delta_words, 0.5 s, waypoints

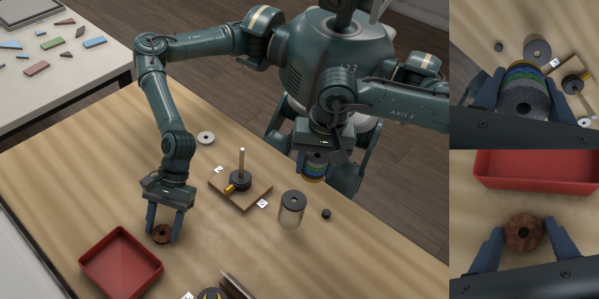R -140 803 468, -21 80 -57, -93 2 36, 55. L 189 628 514, -1 100 0, -99 0 16, 49. Base. Camera 1639, 1 74 67, 100 -1 0

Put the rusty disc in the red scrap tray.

R up 22 near 1 close 12 L up 1 close 6 B500500500
